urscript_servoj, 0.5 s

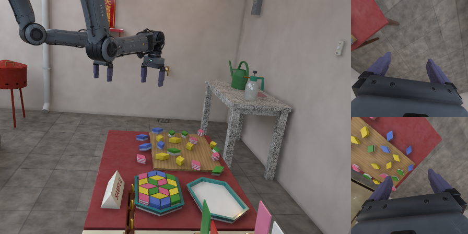R joints 11 0 -5 91 3 -101 1, 491 -212 1058, 0 0 -100, -2 100 0, 94. L joints 13 -3 -13 80 1 -94 13, 497 139 1014, 0 0 -100, 0 100 0, 94. Torso joints 712. Base. Camera -658 -1090 1340, 81 51 -30, 56 -82 11
servoj([0.1855, -0.0075, -0.0889, 1.5816, 0.0469, -1.7683, 0.0212]) # right
rq_move(0) # right
servoj([0.2231, -0.0517, -0.2284, 1.4037, 0.0128, -1.6327, 0.2214]) # left
rq_move(0) # left
set_torso([0.712])
set_base([0.000, 0.000, 0.0000])

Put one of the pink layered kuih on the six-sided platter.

servoj([0.4457, 0.0219, 0.0705, 1.2402, -0.0896, -1.6842, -0.2252]) # right
rq_move(147) # right
set_base([0.000, 0.000, -0.0002])
